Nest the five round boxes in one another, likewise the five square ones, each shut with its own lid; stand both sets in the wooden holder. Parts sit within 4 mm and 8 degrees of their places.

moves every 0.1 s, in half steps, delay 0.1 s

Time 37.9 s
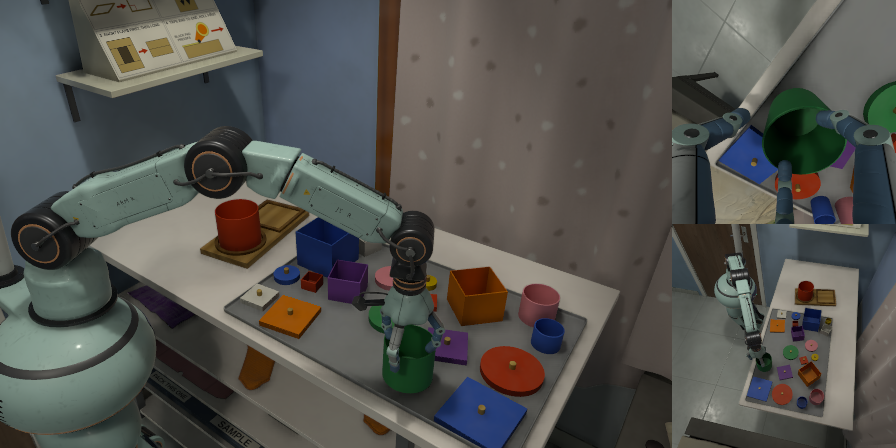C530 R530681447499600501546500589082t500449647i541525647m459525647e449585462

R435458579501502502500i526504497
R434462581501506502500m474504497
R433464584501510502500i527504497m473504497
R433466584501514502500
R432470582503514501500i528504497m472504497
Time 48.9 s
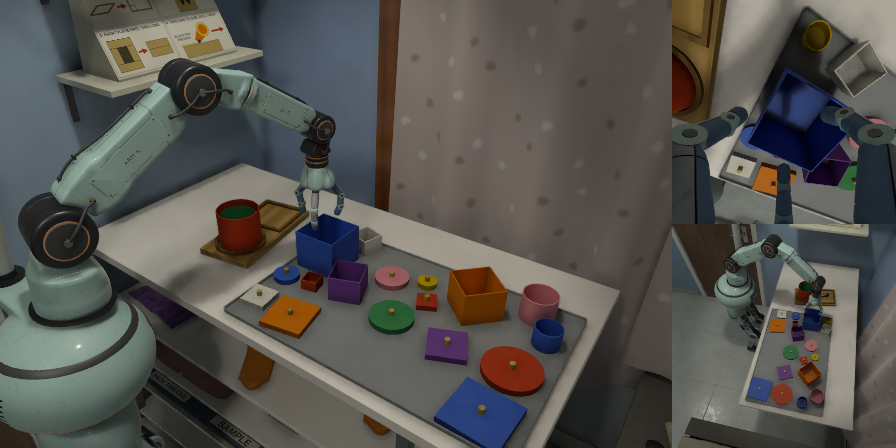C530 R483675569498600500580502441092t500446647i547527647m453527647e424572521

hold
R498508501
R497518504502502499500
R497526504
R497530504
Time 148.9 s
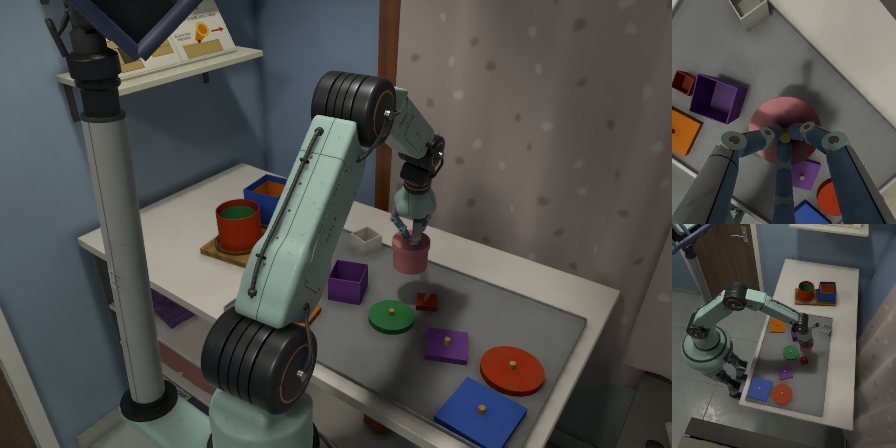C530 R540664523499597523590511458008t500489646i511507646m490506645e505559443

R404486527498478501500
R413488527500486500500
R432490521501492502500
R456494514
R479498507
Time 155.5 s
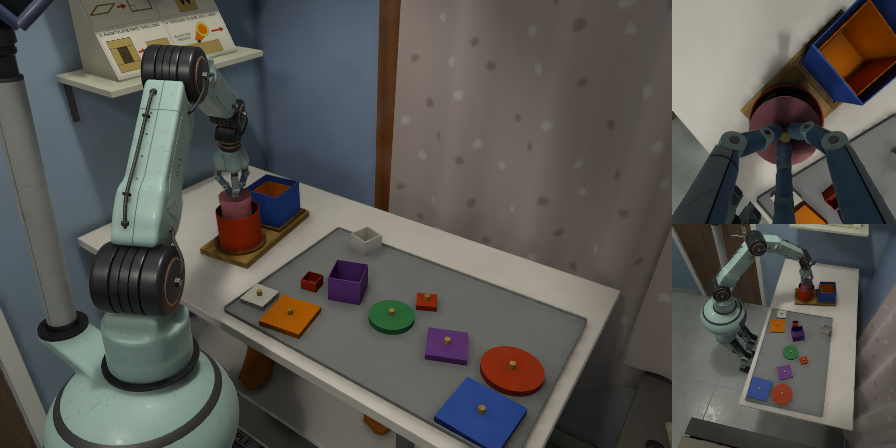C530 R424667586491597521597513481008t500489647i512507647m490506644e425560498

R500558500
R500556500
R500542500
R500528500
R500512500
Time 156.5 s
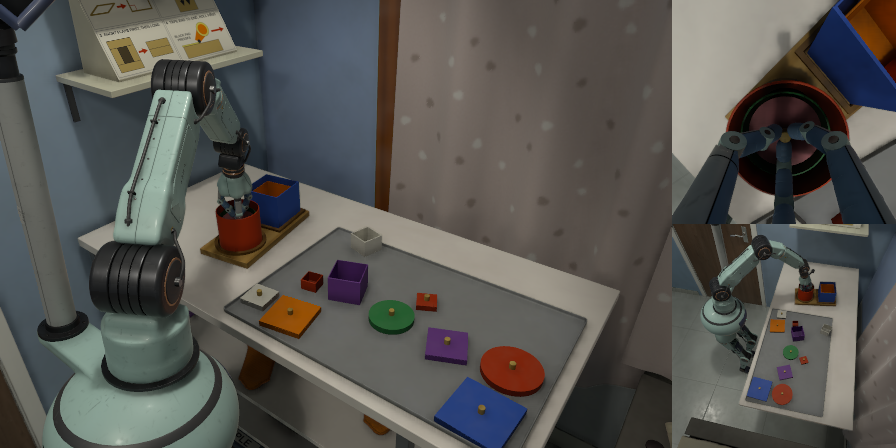C530 R424684586491597521597513481008t500489647i512507647m490506644e426568504

R501500497
R501502497
R501504497
R499504498
R500502500
hold
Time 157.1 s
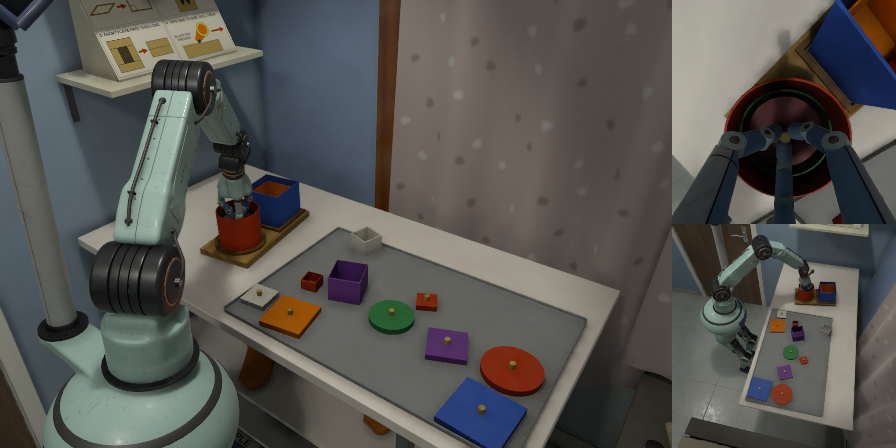C530 R424684585491597521597513481008t500489647i512507647m490506644e426568504

R500500500
hold
Rt501510495i488492493m510495494
Rt500503498i496497498m504498498
Rt500499500i501500500m499500500
Rt500498500i502501500m498501500
hold
R500502500
hold
R500496500
R500492500
R500488500
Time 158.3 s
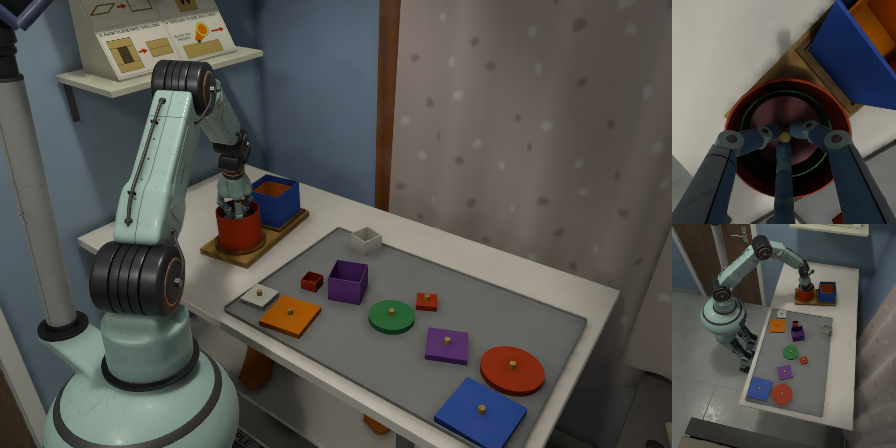C530 R424684586491597521597513481013t500486647i514508647m488507645e426568504

R500488500t500498500i502501500m499501500
R500492500t500496500m499501501
R500494500i501501500m498501501
hold
Rm498501501
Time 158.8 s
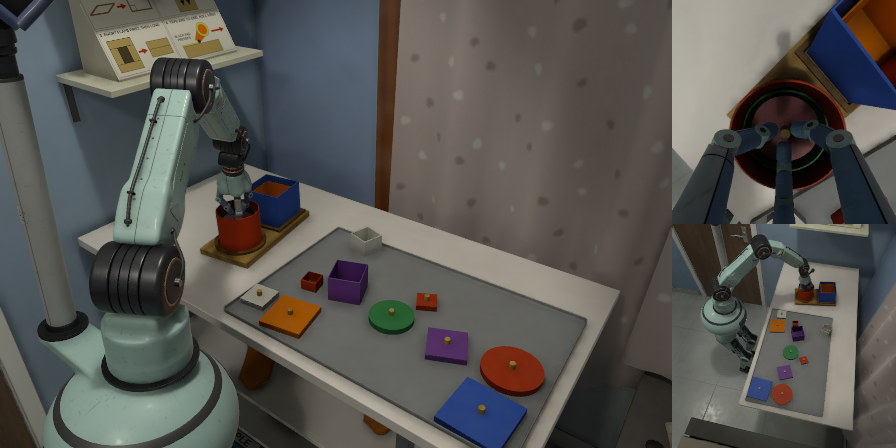C530 R424682586491597521597513481017t500483647i515509647m487508645e426567503

hold
hold
R500486500
R500472500
R501460497
R508454494
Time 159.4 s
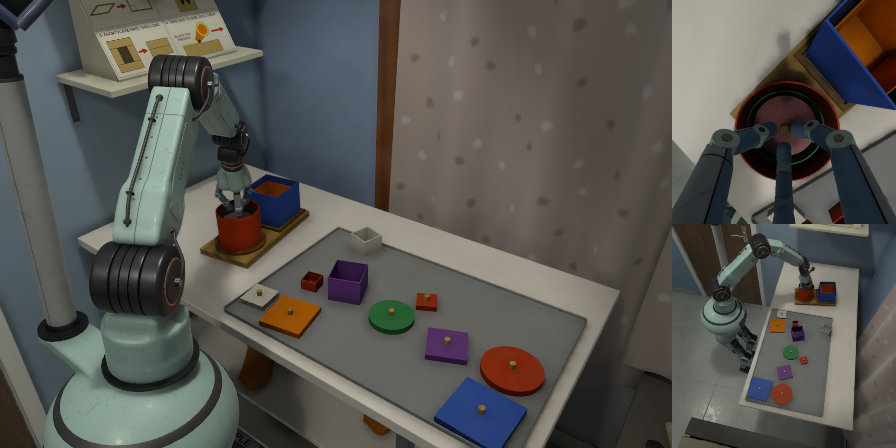C530 R424678585491597521597513481019t500483647i515509647m485508646e426565502

R530456479
R552466460t500501499i499499499
R570474447497500499500t500501500i499499500
R580478440495500498500
R583484437495500498500
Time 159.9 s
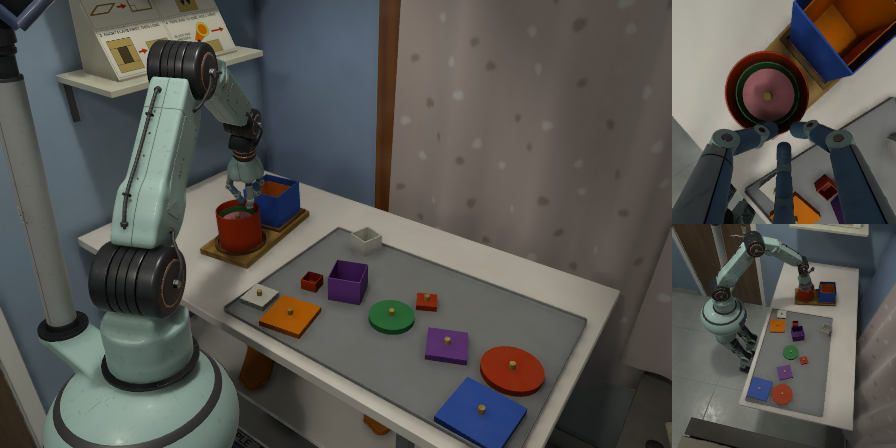C530 R434668578491597521597513481018t500483646i515508646m485508646e430557494

R584488434495500498500
R581494433495500498500
R581500433494500496500
R581506431492500497500
R580510434492500497500
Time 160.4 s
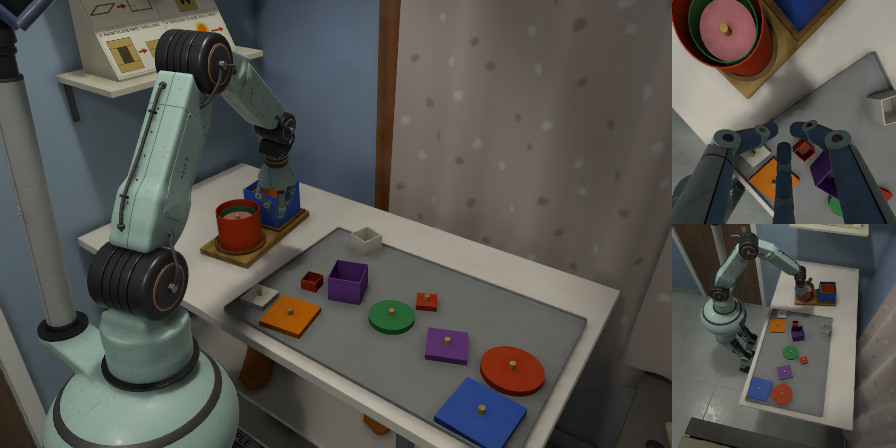C530 R459666558493598516598510480017t500484647i514508647m485508646e438551483

R581514433492500497500
R581518433492500497500
R580522434492500497500
R580526434491500495500
R578530435493500494500
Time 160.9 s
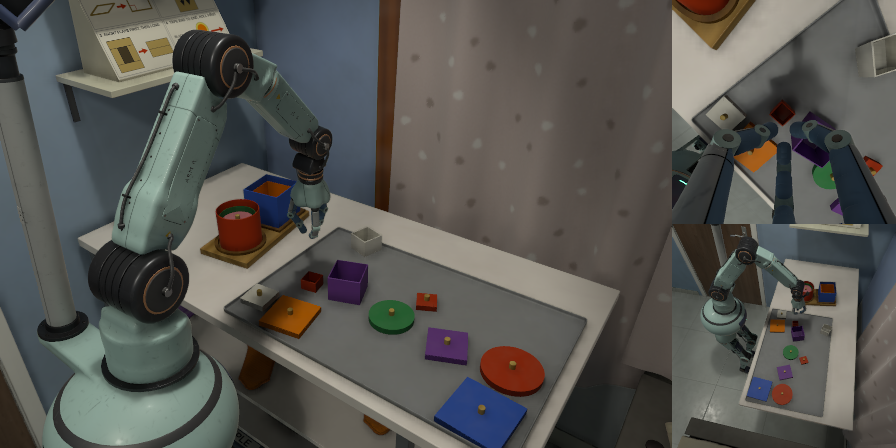C530 R481671539495599510598507480017t500484647i514508647m485508646e447551478

R579532437494500496500
R578534439492500497500
R578538439492500497500
R579542441494500496500
R579544441
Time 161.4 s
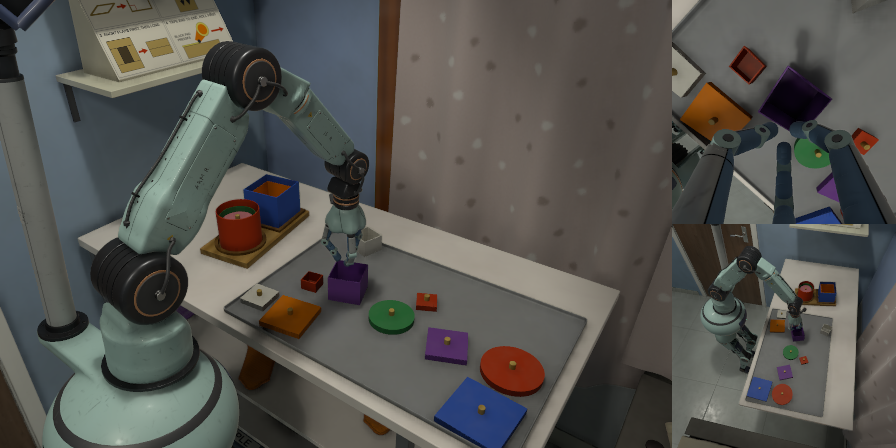C530 R503680522497600504598504480017t500484647i514508647m485508646e459555476

R578546444496500497500
R577546448495500498500
R573546453
R566544458
R547532469
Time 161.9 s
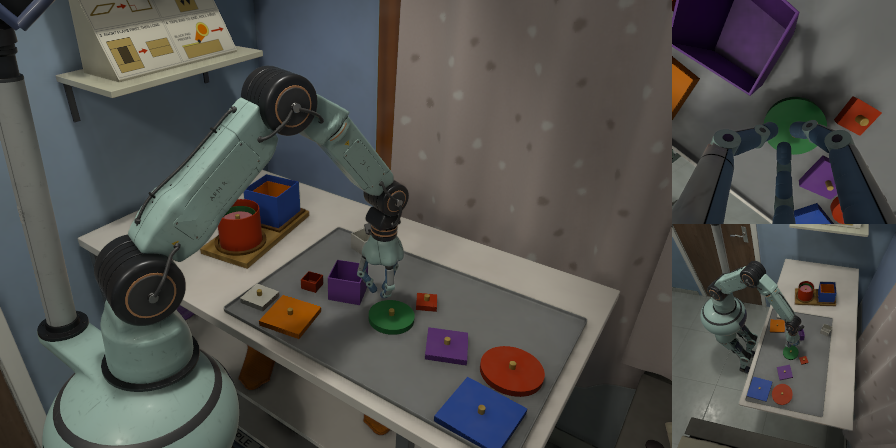C530 R524693507498600501598502480017t500484647i514508647m485508646e474565474

R528520480499500498500
R512508492
hold
hold
hold
hold
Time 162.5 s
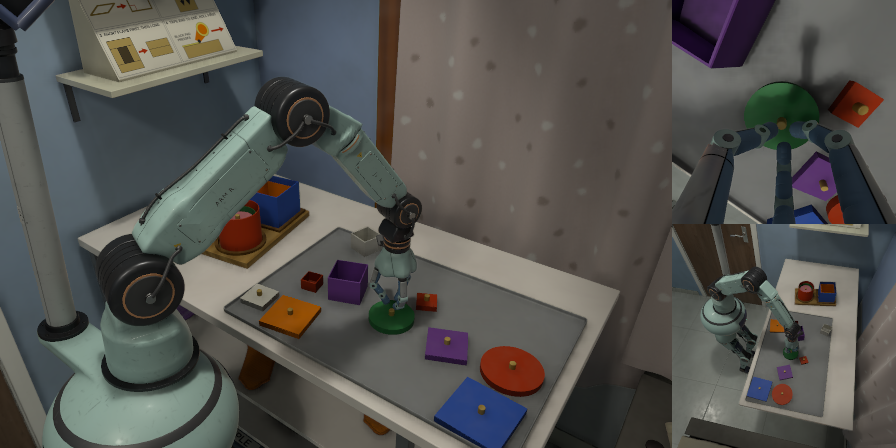C530 R529697504499600500598502480017t500484647i514508647m485508646e479570473

R497510499
R496522500
R496528500500502500500
R496528500
R497524499
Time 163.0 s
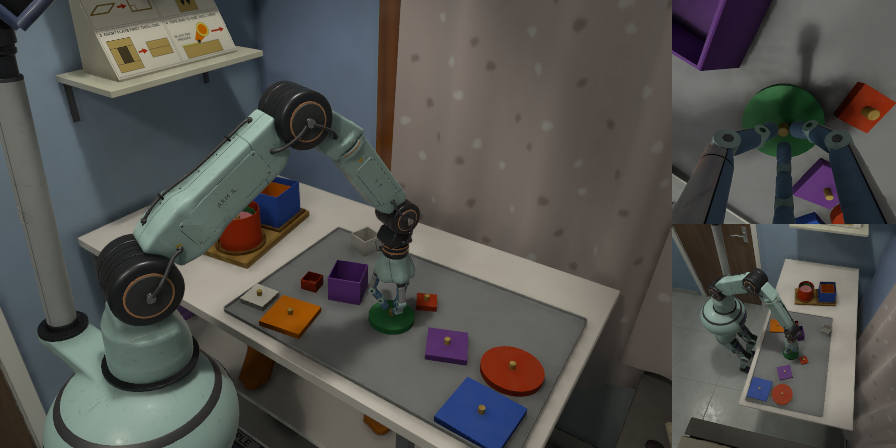C530 R528701503498600500598502479017t500484647i514508647m485508646e480572474

R500518500
R500510500
hold
hold
R499504498500500500500t500505500i496498500m503498500
hold
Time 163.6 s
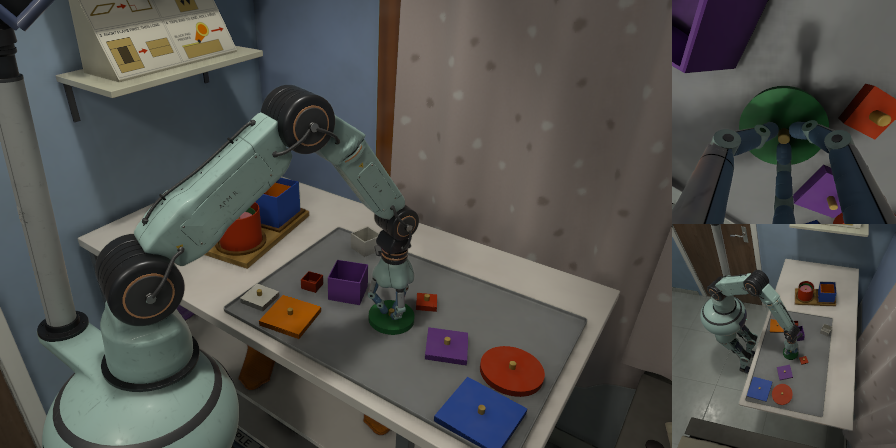C530 R528704503499600501598501479017t500484647i514508646m485508646e481574474

Rt500505500i496497500m504498500
R500504500t500505500i496497500m500500501
Rt500503498i496497498m504498498
Rt500508496i490494494m510494494
Rt500512492i485491489m517490489
Ri485491490
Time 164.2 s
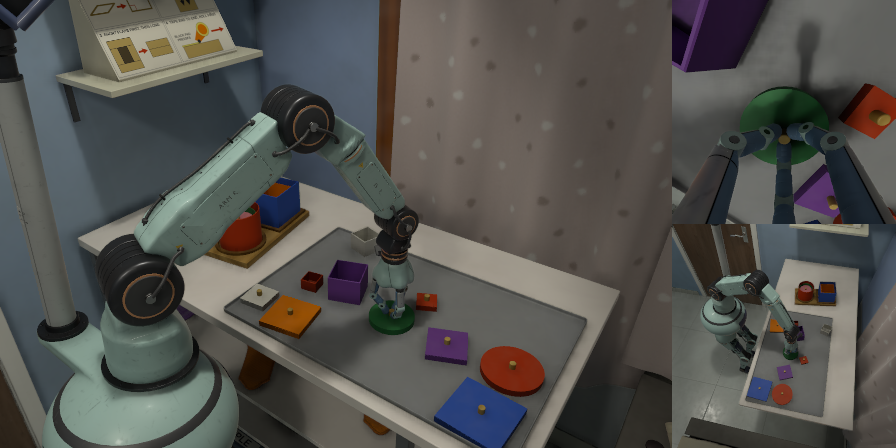C530 R528704503499600501598501479009t500488647i510506647m488507646e481574474

hold
Rt500511494m515491491
Ri485492491
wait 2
R500490500
R498474501
R494448505
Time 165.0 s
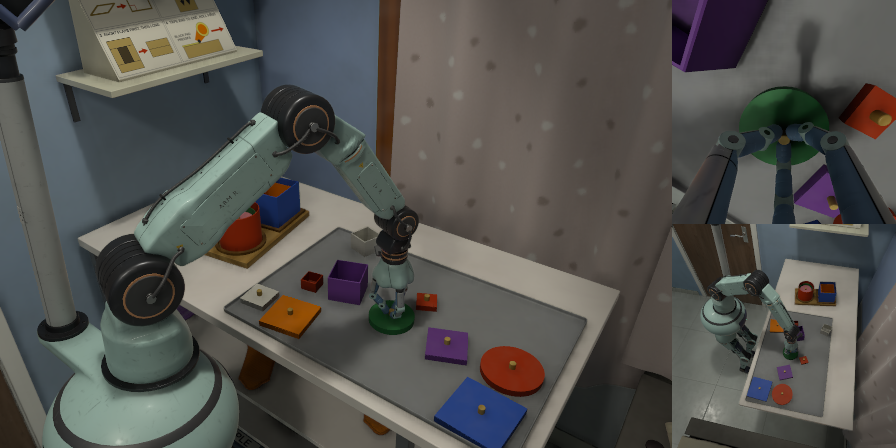C530 R528703503499600500598501479008t500489646i510506646m488506646e481573474

R484426514
R470418525
R455420536
R442432547
R434442553
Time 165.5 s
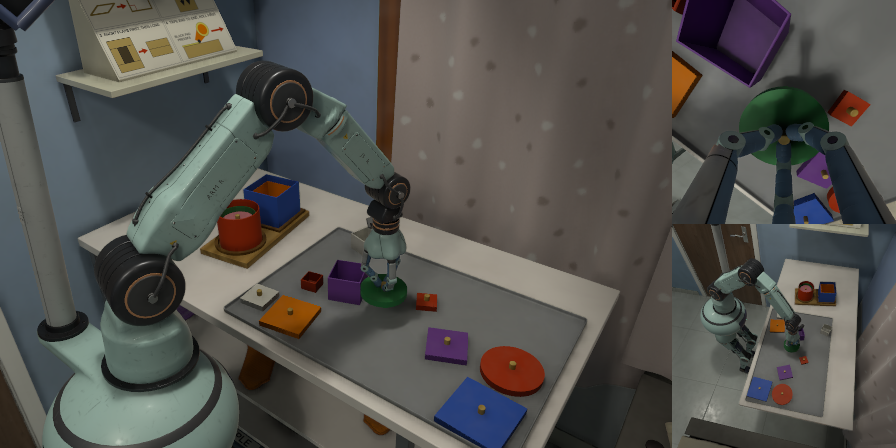C530 R522685509499600501598501479008t500489646i510506646m488506646e471561472

R429454555
R426462559
R422470561
R421476561
R419482562
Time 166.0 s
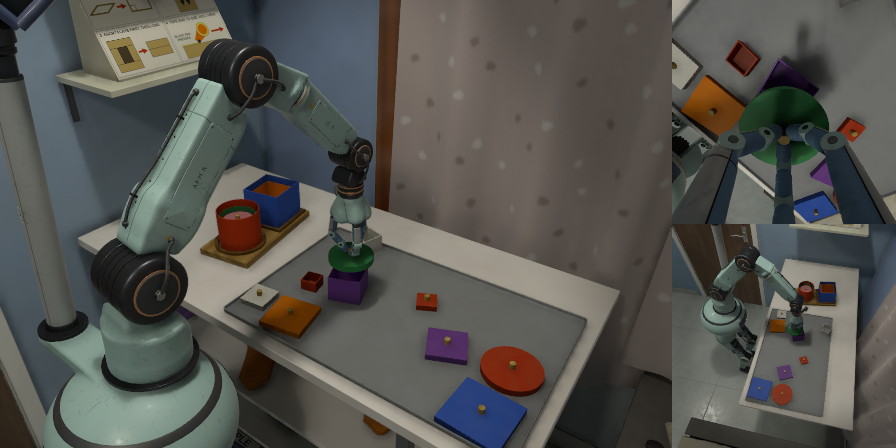C530 R502672524499600500598501479008t500489646i510506646m488506646e457553475

R420484564
R420488564
R420492564
R418496565
R419498562
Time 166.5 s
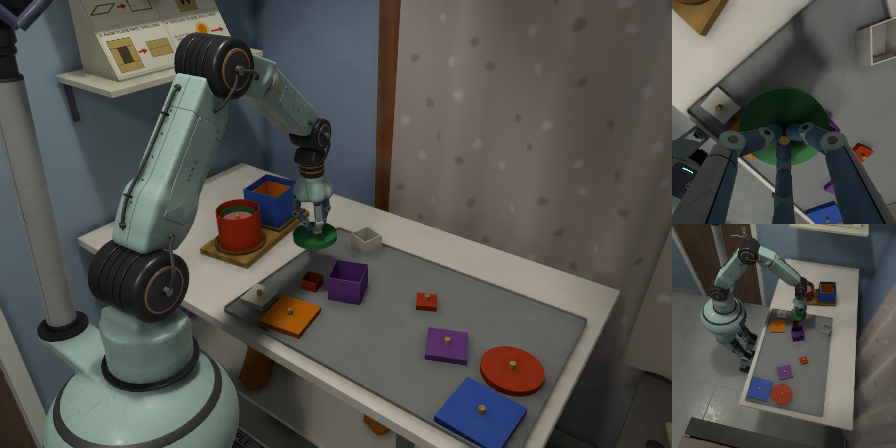C530 R482668540499600500598501479008t500489646i510506646m488506646e446552481

R418498565503500501500
R420498564
R420500564
R420502564
R418502565
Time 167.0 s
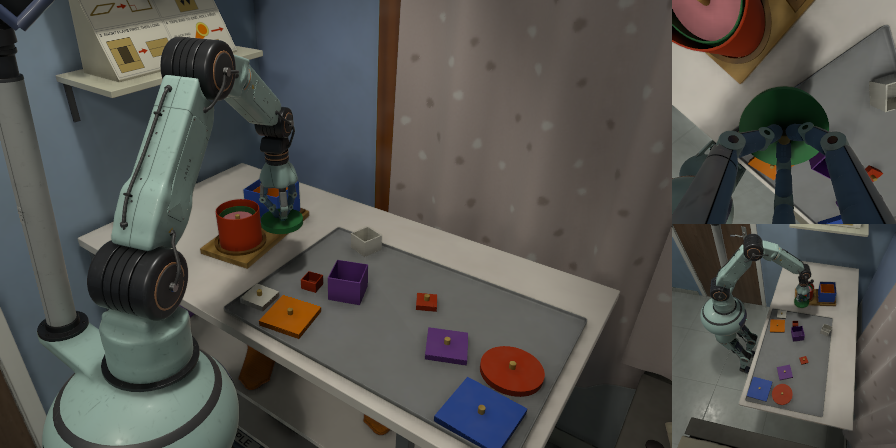C530 R457668560499600500598501479008t500489646i510506646m488506646e437556490

R418502565
R418504565
R420504566
R427504561
R433502555
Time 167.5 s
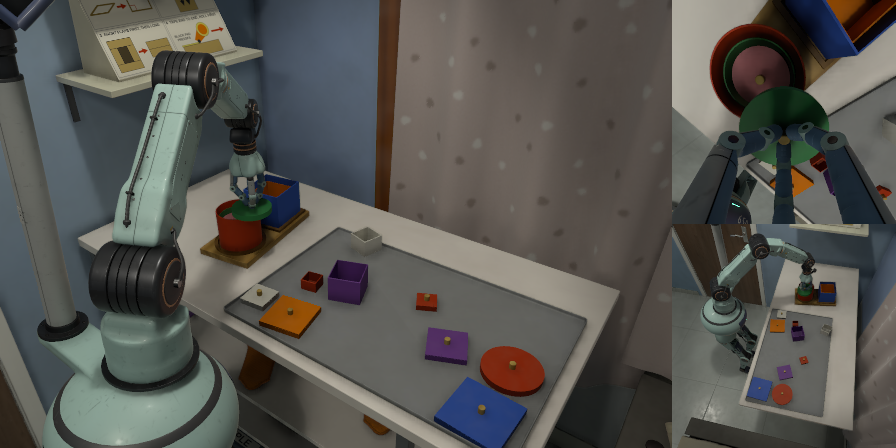C530 R435669578499600500598501479008t500489646i510506646m488506646e428564501

R451500541
R472500524i485493491
R487500510
hold
hold
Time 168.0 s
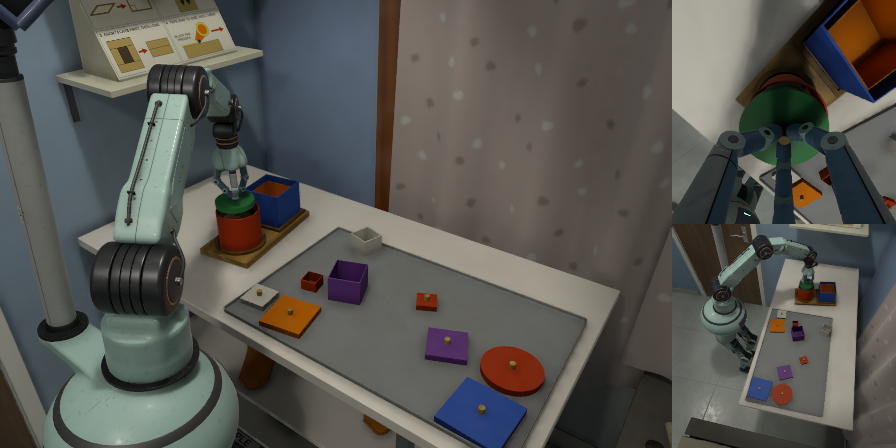C530 R423669587499600500598501479008t500489646i510506646m488506646e422571507

hold
R504510500
R506522499499500498500
R504530500
R502532499
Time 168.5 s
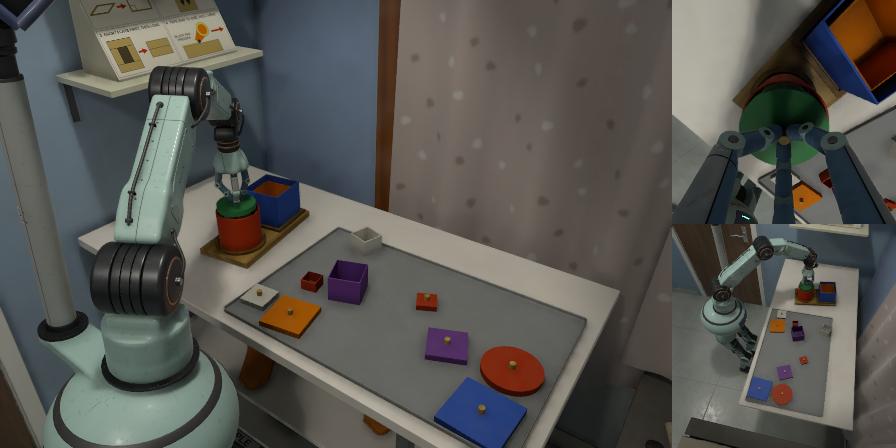C530 R424672587500600500598500479008t500489646i510506646m488506646e423572508

R500530500
R500526500
R500524500
R500524500
R500524500
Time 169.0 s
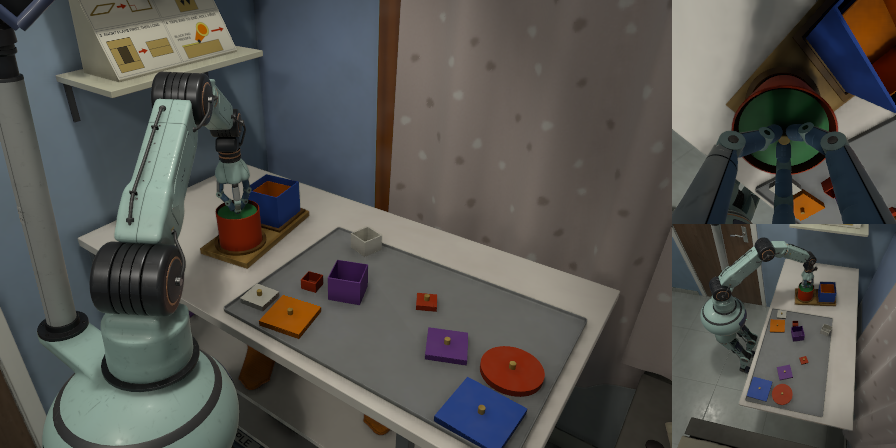C530 R424679587500600500598500479008t500489646i510506646m488506646e423575510

R500522500
R500518500
Ri486491491
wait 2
R500508500
R500500500t500509496i489493494m512494494
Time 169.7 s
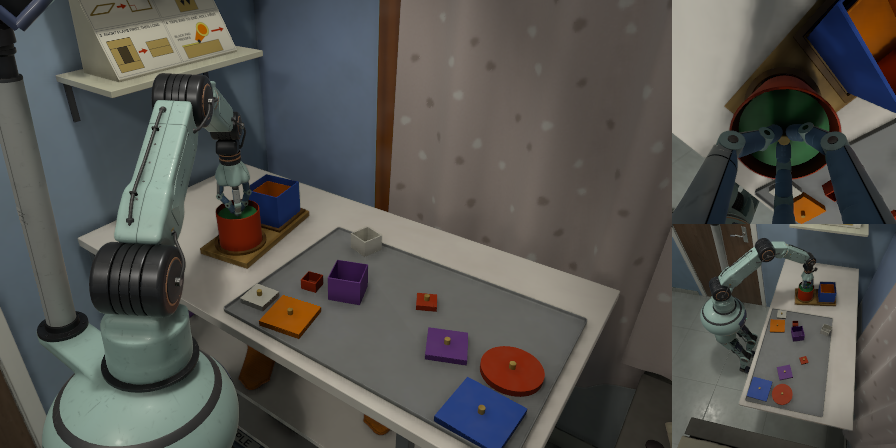C530 R424681587500600500598500479008t500489645i510506646m488506645e423576510

R500498500t500503499i496498498m504498498
Rt500499500i501501500m499500500
Rt500497500i503502500m497501500
Rt500496500i503502500m497502500
hold
Rt500497500i503501500m499501500
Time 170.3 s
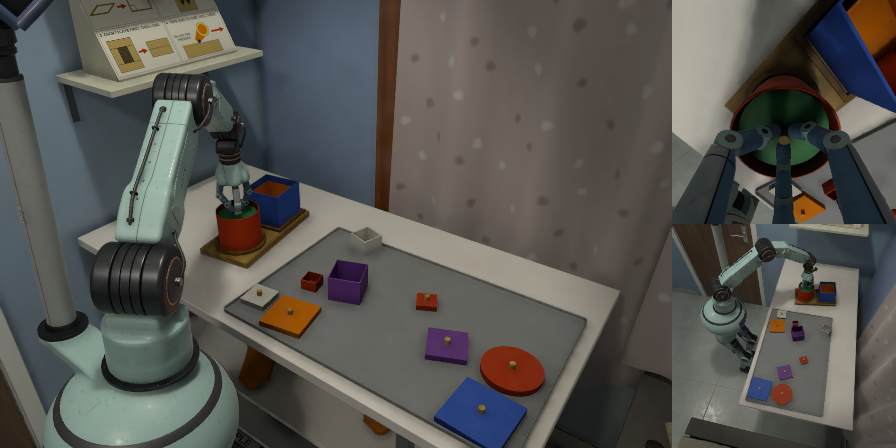C530 R424680587500600500598500479014t500486646i512507646m485508646e423576510

Ri502501500
Rt500498500i502501500
hold
Rt500498501m499501501
Ri501501501
hold
Rt500505500i496498500m504498500
hold
Rt500505500i495497500m505497500
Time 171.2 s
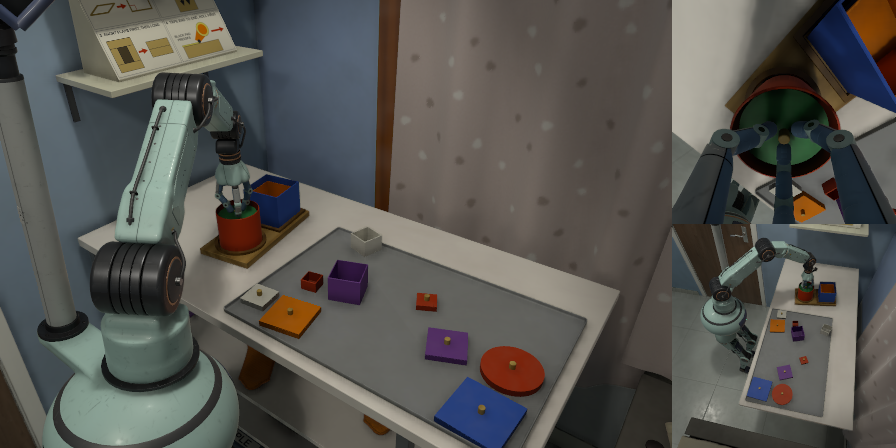C530 R424680587500600500598500479017t500484647i514509647m485508647e423576510

Rt500505500i496497500m505497500
Rt500505500i496497500
Rt500502499i497498498m503498498
Rt500507496i491495494m509495494
Rt500511493i485492490m515491490
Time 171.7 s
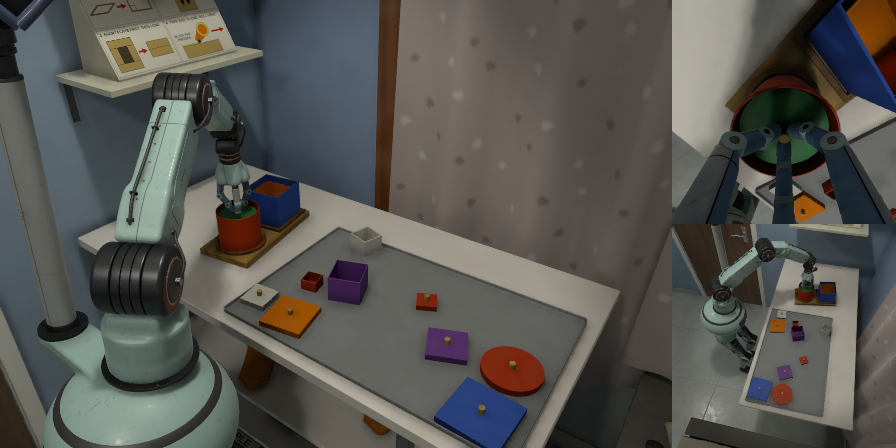C530 R424680587500600500598500479010t500488647i511506647m488507647e423576510

Rt500513493i484491490m517490490
hold
R500502500
R500506500m516491490
R500514500
R500520500
R500524500
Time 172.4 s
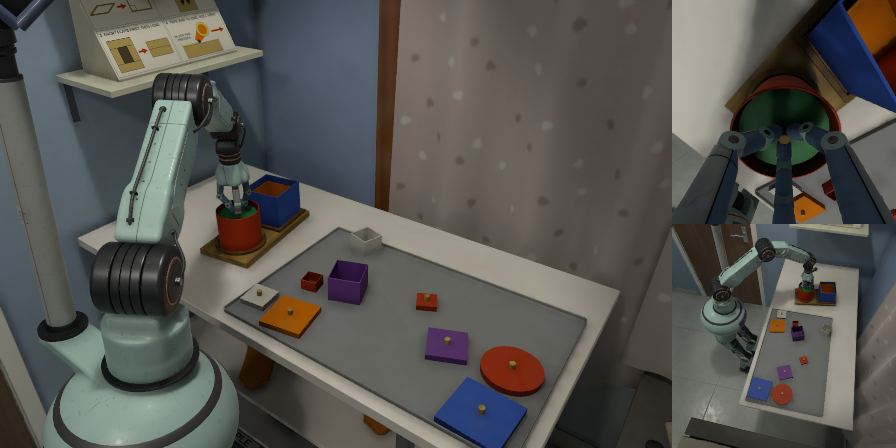C530 R424680587500600500598500479008t500489646i510506646m489506646e423576510

hold
R500524500
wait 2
R500512500
R500500500t500508495i488493493m512493493
R500498500t500503499i496498498m504497498
Rt500499500i501501500m499501500
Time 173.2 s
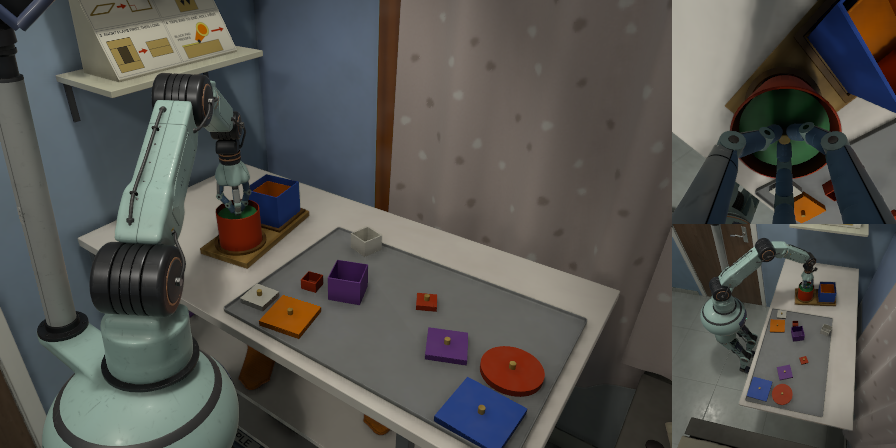C530 R424680587500600500598500479008t500489646i510506646m489507646e423576510

R500498500t500497500i503502500m498502500
Rt500496500i504502500m496502500
hold
Rt500497500m498501500
Rt500497500i502501500
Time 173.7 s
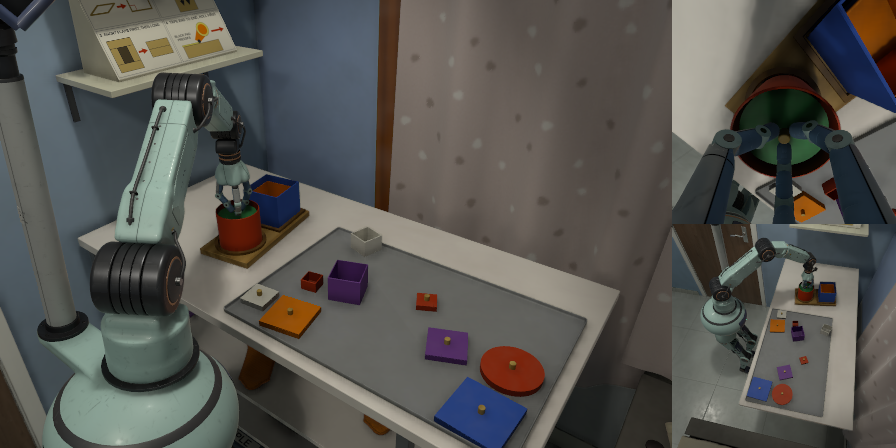C530 R424680587500600500598500479017t500484646i514508646m485509646e423576510

hold
Rm499500500
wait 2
R500486500
R502472499
R510464493
